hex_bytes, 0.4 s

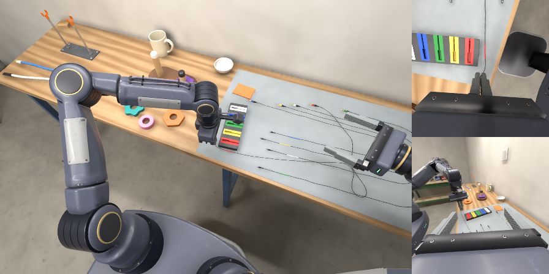R 307 520 301, -76 14 63, 63 -2 77, 110. L -23 685 382, 5 100 -1, -28 0 -96, 2. Camera 744, -6 86 50, 100 7 0

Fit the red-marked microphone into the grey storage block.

6D26DDA5D8E26697875D1800800800800800800F5F
